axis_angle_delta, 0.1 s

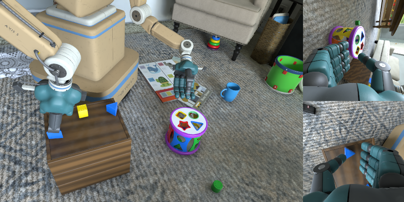R 251 -539 333, -33 0 -95, -52 84 18, 46, tips 0 -37 180, 43 34 183, 14 34 183, -14 34 183, -43 34 183. L 616 -30 214, 33 -80 -51, 20 -47 86, 28, tips 0 29 180, 43 -25 183, 14 -25 183, -14 -25 183, -43 -25 183. Camera 683 -884 882, -21 71 -67, 92 37 10

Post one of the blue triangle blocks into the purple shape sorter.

right position: -0.6 -0.7 -0.1; rotation: -0.25 0.66 -0.71 1.3; gripper: 4.6; thumb: 0.0 0.0 0.0; index: 0.0 0.0 0.0; middle: 0.0 0.0 0.0; ring: 0.0 0.0 0.0; little: 0.0 0.0 0.0
left position: 0.0 0.0 0.0; gripper: 2.8; thumb: 0.0 0.0 0.0; index: 0.0 0.0 0.0; middle: 0.0 0.0 0.0; ring: 0.0 0.0 0.0; little: 0.0 0.0 0.0
